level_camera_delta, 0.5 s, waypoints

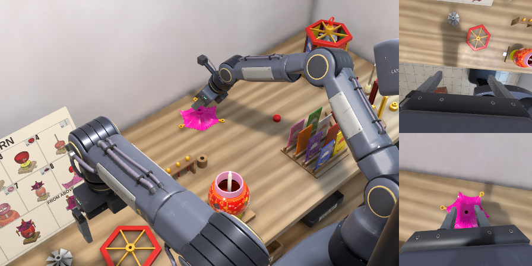R -9 1083 1182, -44 84 31, 57 -1 82, 42. L -177 819 554, 0 100 0, 77 0 64, 110. Base. Camera 1160, -1 72 69, 100 1 0

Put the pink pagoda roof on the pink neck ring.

R500533500500500500500 L500500499500500500500 B500500500
